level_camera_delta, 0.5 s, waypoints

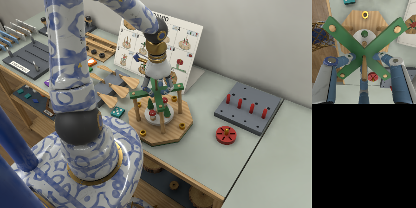R -41 705 735, -2 100 1, 91 1 42, 32, tips 0 -29 147, 25 16 146, -11 6 141. Base. Camera 879, -6 72 69, 100 8 0

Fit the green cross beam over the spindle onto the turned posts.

R501502500499500500485t500521492i476485489m507496497 B500500500
